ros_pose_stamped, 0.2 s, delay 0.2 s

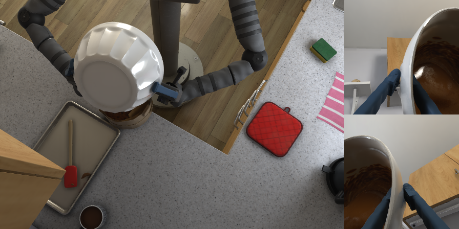R 510 -227 1238, 7 18 98, 5 -98 17, 5. L 557 25 1236, 23 -29 93, -37 -91 -19, 6. Camera 883 115 2120, -26 -2 -97, -10 100 0
right_pose: {position: {x: 0.5104, y: -0.2268, z: 1.2375}, orientation: {x: -0.038, y: -0.089, z: -0.995, w: 0.022}}
right_gripper: {position: 0.0049}
left_pose: {position: {x: 0.5574, y: 0.0253, z: 1.2357}, orientation: {x: 0.141, y: -0.124, z: 0.967, w: 0.171}}
left_gripper: {position: 0.0057}

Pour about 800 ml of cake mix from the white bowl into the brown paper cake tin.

right_pose: {position: {x: 0.5018, y: -0.2231, z: 1.2419}, orientation: {x: -0.001, y: -0.102, z: -0.995, w: 0.022}}
right_gripper: {position: 0.0000}
left_pose: {position: {x: 0.5472, y: 0.0239, z: 1.2427}, orientation: {x: 0.110, y: -0.122, z: 0.970, w: 0.181}}
left_gripper: {position: 0.0001}
